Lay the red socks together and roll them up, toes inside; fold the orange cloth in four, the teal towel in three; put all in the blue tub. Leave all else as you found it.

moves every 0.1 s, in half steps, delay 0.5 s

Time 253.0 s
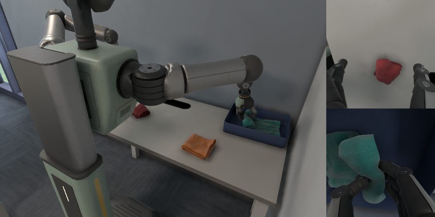C531 R612669504522597509413515547009t500477644i523496645m500504646r477497645e575568432 L433641544500600500557500582126t500576645i523397629m500426647r477400631e365541541

R494498501t500494502i500522501m500517500r500517501
R494498501t500496501i500512501m500509500r500508500
Rt500498500i500504500m500503500
R496496499i500499500m500499500r500501500
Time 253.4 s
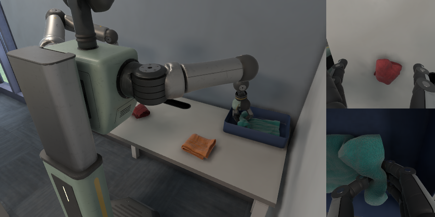C531 R610672505521597508413515547020t500477644i523510646m500515646r477514646e574568435 L433641544500600500557500582126t500576645i523397629m500426647r477400631e365541541

R494496501
R494496501
R494490501
R493480499t500501500
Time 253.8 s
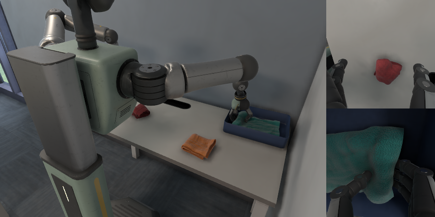C531 R609672505521597508413515547035t500473645i523526646m500526646r477525646e574568435 L433641544500600500557500582126t500576645i523397629m500426647r477400631e365541541

R494460495503500503500
R497442487505500504500
R503424477509498505500
R508410468511498506500
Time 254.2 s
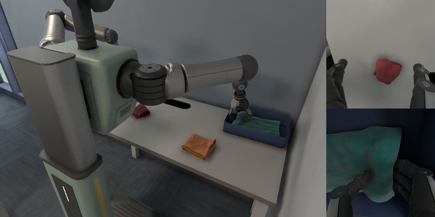C531 R609670506521597508413515547034t500473645i523525646m500525646r477525646e574568435 L433641544500600500557500582126t500576645i523397629m500426647r477400631e365541541

R509406464512498507500
R508408468512498507500
R506426474508500506500e502470460
R502448481505500504500
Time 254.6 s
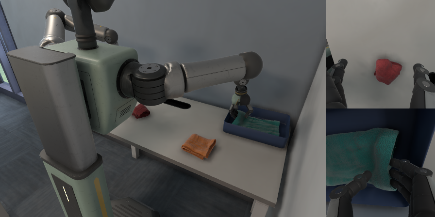C531 R609657503518598513412510547034t500474645i523525646m500525646r477525646e576562428 L433641544500600500557500582126t500576645i523397629m500426647r477400631e365541541

R499472492503500503500
hold
hold
R498498499
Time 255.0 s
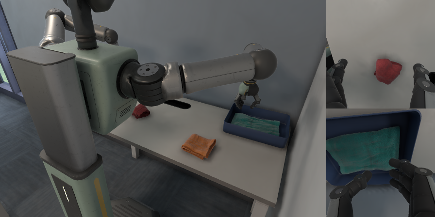C531 R611641497514597520412503547034t500474645i523525646m500525646r477525646e578556414 L433641544500600500557500582126t500576645i523397629m500426647r477400631e365541541

R495498496t500498500i500503500m500502500r500502500
R479504491497500500500t500494500i500506500m500506500r500506500
R458512481496502499500t500491500i500509500m500508500r500508500
R435520472494502501500
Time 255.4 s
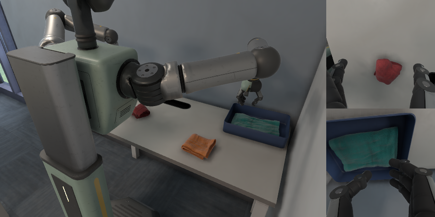C531 R611638496512597521412501547034t500474645i523525646m500525646r477525646e578554412 L433641544500600500557500582126t500576645i523397629m500426647r477399631e365541541

R418526464493502502500i500504500m500504500
R411530461490504502500
R409530459489504501500
R408530461490502502500
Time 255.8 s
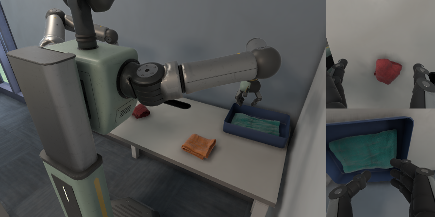C531 R605640493513597519412502548045t500468645i523531646m500531646r477531646e579555410 L433641544500600500557500582126t500576645i523397629m500426647r477399631e365541541

R408530461492502501500e500502500
R409530459490504502500
R411530461490504502500
R408532461490504502500e498494527
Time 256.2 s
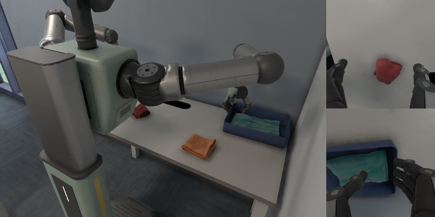C531 R589645486512598513413504549050t500465645i523533646m500533646r477533646e579557405 L433641544500600500557500582126t500576645i523397629m500426647r477399631e365541541

R410530462492504501500e496488536
R410528462492502501500e496498543
R411530461490502502500e496508546
R412530462490504502500
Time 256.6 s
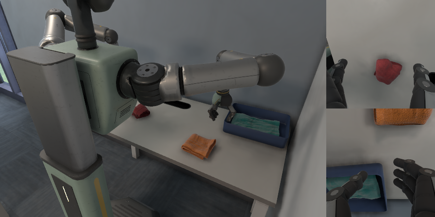C531 R567653476511599505415507551051t500465645i523533646m500533646r477533646e579559405 L433641544500600500557500582126t500576645i523397629m500426647r477399631e365541541

R420532465492504501500
R441532475494502501500
R461532481496500502500
R482534490
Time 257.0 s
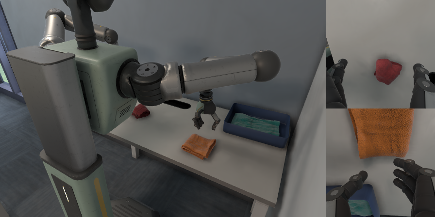C531 R550659468511599499415510553051t500465645i523533646m500533646r477533646e579558413 L433641544500600500557500582126t500576645i523397629m500426647r477399631e365541541

R491536495
R497534497
R498532499500500500500
R498518499
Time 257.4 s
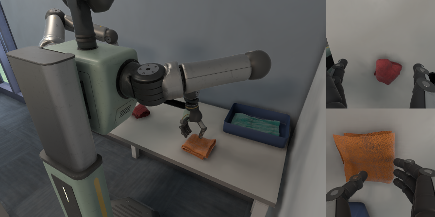C531 R536666462511599494416512553051t500465645i523533646m500533646r477533646e577562423 L433641544500600500557500582126t500576645i523397629m500426647r477399631e365541541

R501504498
R500500497500500500500
hold
Rt500501500i500499500m500499500r500499500
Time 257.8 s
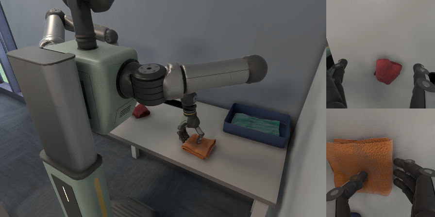C531 R535674462510599494416512553051t500465645i523533646m500533646r477533646e577567426 L433641544500600500557500582126t500576645i523397629m500426647r477399631e365541541

R501500498t500504500i500495500m500495500r500495500
R503500497
Rt500504500i500495500m500495500r500495500
R503502497502500501500t500504500i500495500m500495500r500495500
R503502497t500504500m500495500r500495500
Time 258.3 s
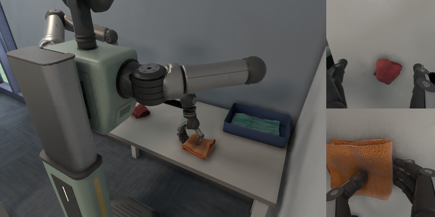C531 R535674462511599493416513554050t500465644i523533646m500533646r477533646e577567426 L433641544500600500557500582126t500576645i523397629m500426647r477399631e365541541

R504502495t500504500i500496500m500495500r500496500
R504502495t500504500i500496500m500495500r500496500
R504502495500500503500t500504500i500496500m500495500r500496500
R504502495t500504500i500496500m500495500r500496500
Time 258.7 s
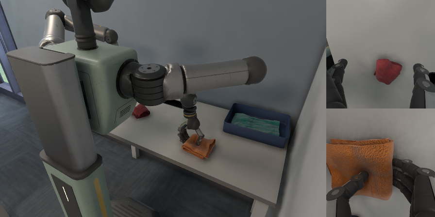C531 R536675461511599493416512554042t500468645i523528646m500528646r477527646e577567425 L433641544500600500557500582126t500576645i523397629m500426647r477399631e365541541

R504504495503500503500t500504500i500496500m500495500r500496500
R504504495i500496500m500495500r500496500
R504504495t500504500i500496500m500495500r500496500
Rt500503501i500496500m500495500r500496500e501498496
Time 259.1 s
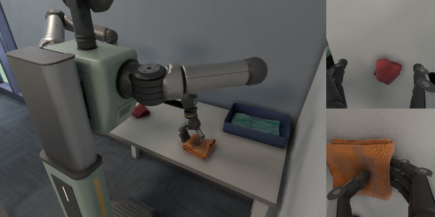C531 R537675461510599493416512554034t500471644i523523646m500522646r477523646e577567424 L433641544500600500557500582126t500576645i523397629m500426647r477399631e365541541

R503504497t500503501i500496500m500495500r500495500
Rt500503501i500495500m500494500r500495500
R503506497t500504500i500495500m500494499r500495500
Rt500499500i500495500m500493499r500495500
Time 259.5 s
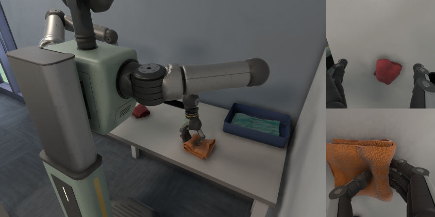C531 R538675460510599494416511554025t500474644i523519646m500517647r477518646e578567422 L433641544500600500557500582126t500576645i523397629m500426647r477399631e365541541

Ri500495500m500493499r500495500
Ri500495500m500493499r500494500
Ri500494500m500493499r500494500
Rt500499500i500494499m500493499r500494499
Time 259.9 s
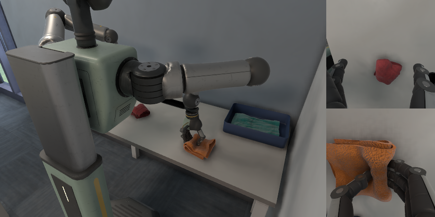C531 R538675460510599494416511554020t500476645i523514647m500513647r477513647e578566422 L433641544500600500557500582126t500576645i523397629m500426647r477399631e365540542

Rt500498501i500494500m500493499r500493499
Ri500494500m500492499r500493499
Ri500494500
Rt500501500i500498499m500496498r500498499
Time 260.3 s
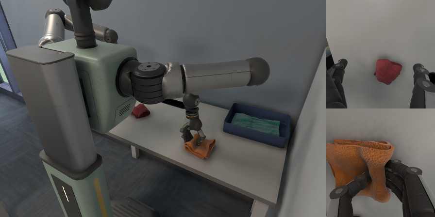C531 R538675460510599494416511554017t500474644i523509647m500509648r477508647e578566422 L433641544500600500557500582126t500576645i523397629m500426647r477399631e365540542

R502504494500500503500t500510498i500494497m500492496r500494497
Rt500518495i500491495m500488494r500490495
Rt500521493i500489494m500486493r500489494
R500506497
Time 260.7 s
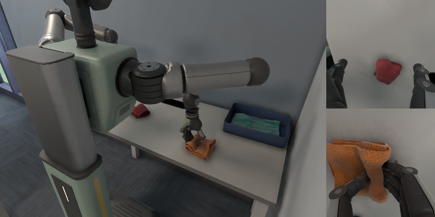C531 R538675460510599494416511554015t500473644i523504648m500505648r477503647e578566422 L433641544500600500557500582126t500576645i523397629m500426647r477399631e365540541

R501494498i500492496r500493496
R507472498r500493497
R517446498
R524418499t500518494
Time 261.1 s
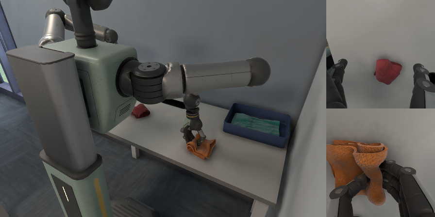C531 R538675460509599494416511554010t500476644i523500645m500505647r477499645e578566421 L433641544500600500557500582126t500576645i523397629m500426647r477399631e365540542

R531402500e499434460
R537400502501500498500e496428458
R549408509504500498500e491434454
R566424518505500497500m500486494e493456455
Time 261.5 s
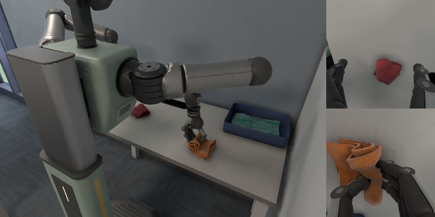C531 R540669460509599494416510554009t500478643i523499644m500505647r477499645e579563417 L433641544500600500557500582126t500576645i523397629m500426647r477399630e365540541

R582440523507500495500i500493497e495478462
R591454525508500496500t500518493r500492496e498496465
R594458528509500495500m500485493e498498470
R591460528511500493500e498496480
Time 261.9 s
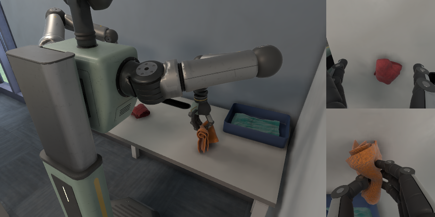C531 R549649461509600496416510554009t500478644i523499645m500505647r477499645e578550406 L433641544500600500557500582126t500576645i523397629m500426647r477399630e365540541

R591462528511498493500
R592464529509498492500
R597470527508498491500
R599480527505498491500
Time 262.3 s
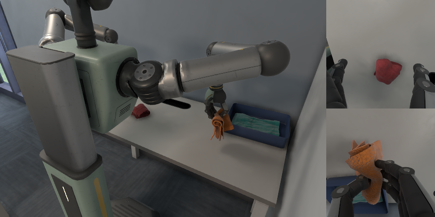C531 R571637468512599503417508554009t500478644i523499645m500505648r477498645e578547398 L433641544500600500557500582126t500576645i523397629m500426647r477399630e365540541

R602490524503498490500
R600500523503496490500e500494531
R602502521502496488500e501498537
R600502520500496487500 Lr500498498
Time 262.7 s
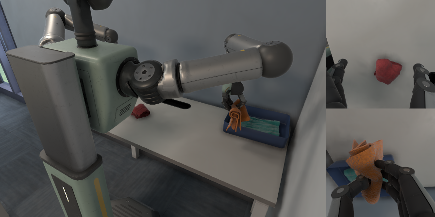C531 R591630475517598509416509554009t500478644i523499645m500505648r477498645e577547396 L433641544500600500557500582126t500576645i523397629m500426647r477399630e365540542

R600504520499494489500
R596504522500494490500
R587504520500496490500
R568502515500498490500
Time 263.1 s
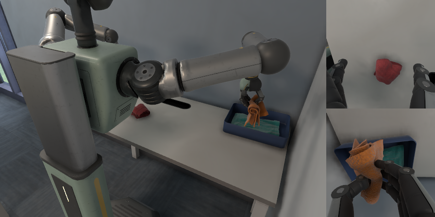C531 R611630480522597511416513552009t500478644i523499645m500505648r477498645e577546402 L433641544500600500557500582126t500576645i523397629m500426647r477399630e365540541

R544500510501498493500
R517498504
hold
hold
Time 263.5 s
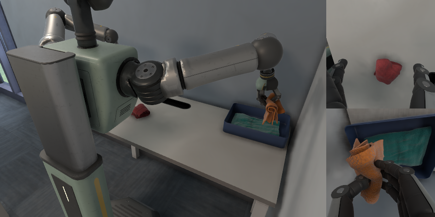C531 R635631485529595511415520549009t500478644i523498645m500505648r477498645e577547413 L433641544500600500557500582126t500576645i523397629m500426647r477399631e365540541

hold
hold
hold
hold
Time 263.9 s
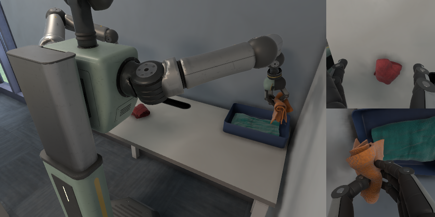C531 R639631486531594512415522548009t500478644i523498645m500505648r477498645e577548417 L433641544500600500557500582126t500576645i523397629m500426647r477399631e365540541

hold
hold
hold
R498520499500500497500
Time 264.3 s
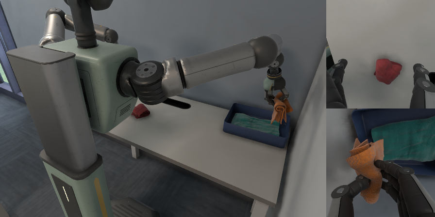C531 R639631486531594512415522548009t500478644i523498645m500505648r477498645e577548416 L433641544500600500557500582126t500576645i523397629m500426647r477399631e365540541

R500548497497500495500
R496576499495500493500e507550514
R491592505495502493500e504556517
R478594511498502496500e502546523
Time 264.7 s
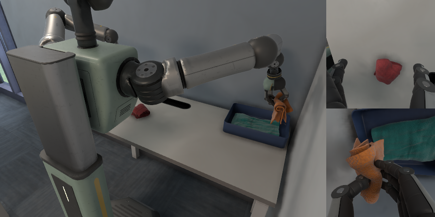C531 R639632486531594512415522548009t500478644i523498645m500505648r477498645e577548416 L433641544500600500557500582126t500576645i523397629m500426647r477399631e365540541

R464580522
R460568524502498501500
R464556522501498506500
R470546517500500513500
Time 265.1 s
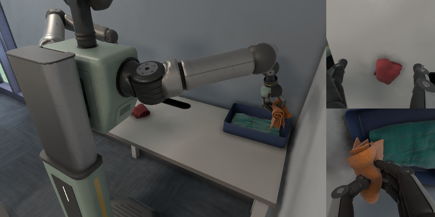C531 R638647487534593509416526548009t500478644i523498645m500505647r477498645e578557418 L433641544500600500557500582126t500576645i523397629m500426647r477399631e365540541

R477534515500500516500
R485516509501500511500t500512496i500502499m500494496r500502499
Rt500502500i500516502m500510499r500516502
R494496498t500494501i500525502m500520499r500521502
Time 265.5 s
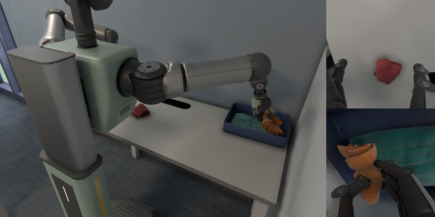C531 R631663491533594509416525548009t500478644i523498645m500505647r477498645e578564423 L433641544500600500557500582126t500576645i523397629m500426647r477399631e365540541

R494496501t500492502i500522501m500519499r500525501
R494496501t500491501i500518500m500517499r500519500
Rt500495501i500509500m500507500r500510500
R496498499t500498500i500504500m500502500
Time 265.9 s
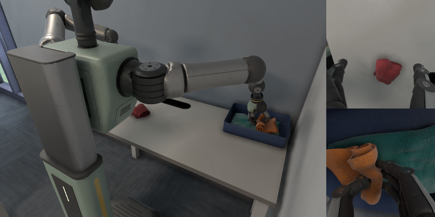C531 R627668494525596509414518548014t500479644i523507646m500511647r477506646e577567427 L433641544500600500557500582126t500576645i523397629m500426647r477399631e365540541

R494496501
R494496501
R494496501
R493496502
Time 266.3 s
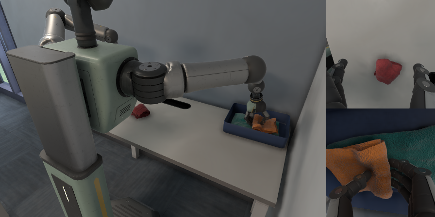C531 R627668494525596509414518548039t500471645i523526646m500528646r477527646e577566427 L433641544500600500557500582126t500576645i523397629m500426647r477399630e365540541

R492492504
R485480506
R481462505502498501500
R489438488505498507500
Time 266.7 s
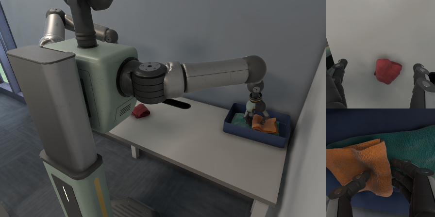C531 R626668494525596509414518548039t500471645i523527646m500527647r477527646e577566427 L433641544500600500557500582126t500576645i523397629m500426647r477399630e365540541

R500420472510498510500
R509406461513498513500e507458441
R510404459513498513500e503460446
R507422467510498510500e502478460
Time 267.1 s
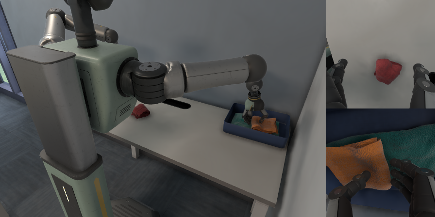C531 R623662495524596510413517547039t500471645i523527646m500527647r477527646e577564426 L433641544500600500557500582126t500576645i523397629m500426647r477399630e365540541

R503444477506498508500e501488477
R502470488503500505500
R500490497
hold
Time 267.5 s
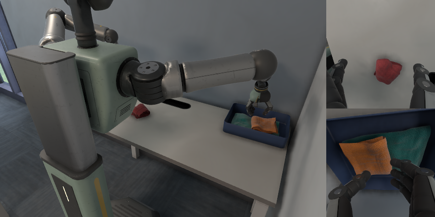C531 R625643488516597519412505547039t500471645i523527646m500527647r477527646e579556412 L433641544500600500557500582126t500576645i523397629m500426647r477399630e365540541

hold
R475498505497490497500t500498500i500502500m500502500r500502500 L479498506
R447500514494478498500t500495500i500506500m500505500r500506500 L459498515
R421498523490464497500t500491500i500509500m500509500r500509500 L444500521
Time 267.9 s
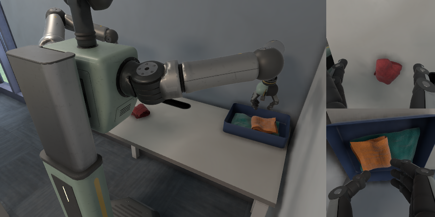C531 R626638486512597521412501547039t500471645i523527646m500527647r477527646e579554408 L433641544500600500557500582126t500576645i523397629m500426647r477399630e365540541

R405498528488456495500t500489500i500511500m500511500r500511500 L440500523
R395502533488452495500t500488500i500511500m500512500r500512500 L437500526
R397502532487452497500t500488500i500512500m500512500r500512500e494482536 L441498524
R398502530488452498500t500487500i500512500m500512500r500512500e491480542 L447498521
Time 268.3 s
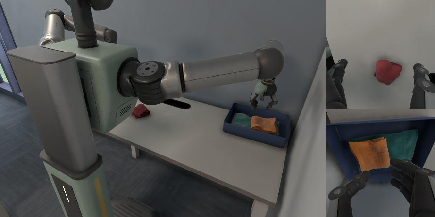C531 R619638488511597519407503537044t500469645i523530647m500530647r477530647e579554408 L428641546500600500557500582126t500576645i523397629m500426647r477399630e361541540

R399502531490454500500t500487500i500512500m500512500r500512500e490484546 L456500516
R398504530490452500500t500487500i500512500m500512500r500512500e489488551 L475498508
R397502532490450500500t500487500i500512500m500511500r500512500e486486558
R398502530489452501500t500487500i500512500m500511500r500511500e482486563 L498500499
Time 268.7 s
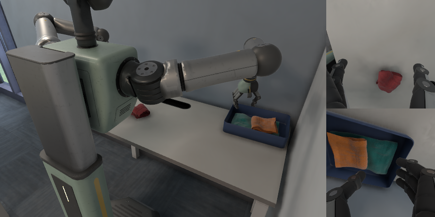C531 R597638494508599513400508501070t500456645i523544647m500544647r477544647e578551413 L415641552501600500557500582126t500576645i523397629m500426647r477398630e348545536

R397502532490452502500t500488500i500511500m500511500r500511500e480488566
R398502530492452504500t500489500i500510500m500510500r500510500e477490566
R397502532492452504500t500493500
R401504530493458502500 L500498497
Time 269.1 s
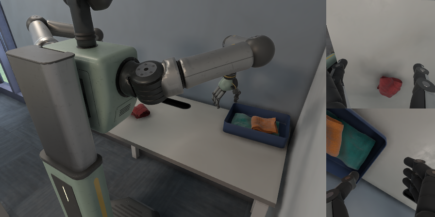C531 R574639501505600508407508465099t500441645i523558647m500558647r477558647e576548422 L411641553500600500557500582126t500576645i523397629m500426647r477398630e344547533

R398506530495466503500
R398510530497478503500
R399512529499490502500t500499500
R399514529e455504567
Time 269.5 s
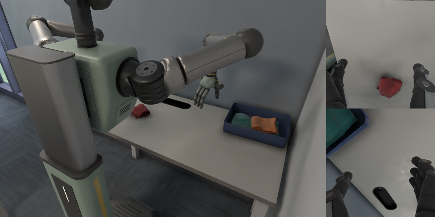C531 R555640507502600503422503438121t500430645i523569647m500569647r477569647e570545436 L410641553500600500557500582126t500576645i523397629m500426647r477398630e344547533

R402516528
R399516529
R398514530
R398516530e436510566
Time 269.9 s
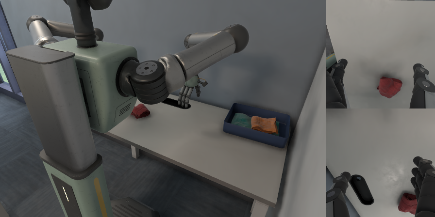C531 R532642513500600500435500424123t500429645i523570647m500570647r477570647e563546450 L410641553500600500557500582126t500576645i523397629m500426647r477398630e344547533

R399516531e425494563
R400516527500498500500e421496559
R400514527e426510553
R402514528e423520550
